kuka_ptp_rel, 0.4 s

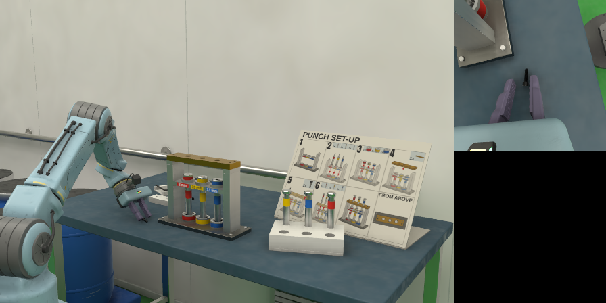R joints -24 54 14 76 -75 101 -67, 588 193 16, -3 -67 -74, -100 3 1, 25. Torso joints 376. Base. Camera -463 -901 497, 80 58 -18, 59 -81 0

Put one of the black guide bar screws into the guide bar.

PTP_REL {A1 -0.03, A2 -0.03, A3 -0.03, A4 -0.06, A5 0.00, A6 0.10, A7 -0.10}
GRIP(0.0)
